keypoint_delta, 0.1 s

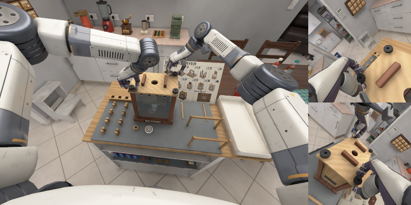R 117 382 540, 0 100 0, -100 0 0, 34, tips 15 22 124, 24 71 126, 6 71 126, -10 40 66, -22 39 60. L -112 382 426, 0 100 0, 94 0 -34, 34, tips 15 -22 124, 24 -71 125, 7 -71 125, -10 -40 66, -21 -39 60. Base. Head 6 50. Camera 693, 0 76 65, 100 0 0

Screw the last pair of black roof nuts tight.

R499500499495500505505500495t500500500m500500500r500500499l500500500 L500499500497501505502501493t500500500i500500500m500500500r500500500l500500500 B500500500
